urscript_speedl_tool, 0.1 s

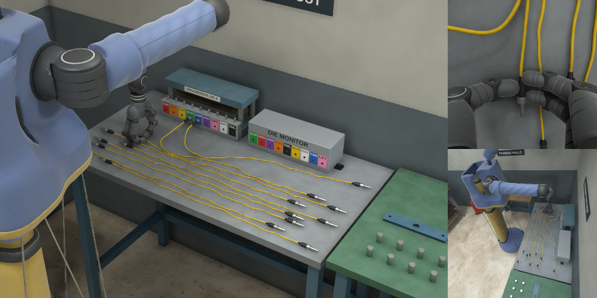R -321 1412 2238, 0 100 -1, -67 -1 -74, 5, tips 0 -16 157, 15 8 159, -15 15 159. Base. Camera 1414, 0 55 84, 100 0 0

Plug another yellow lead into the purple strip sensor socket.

speedl(in_tool([0.000, 0.000, 0.000, 0.00, 0.00, 0.00]), a=5)
rq_move(255)
set_thumb([0.000, 0.000, 0.000])
set_index([0.000, -0.011, -0.006])
set_middle([0.000, 0.000, 0.000])
set_base([0.000, 0.000, 0.00])
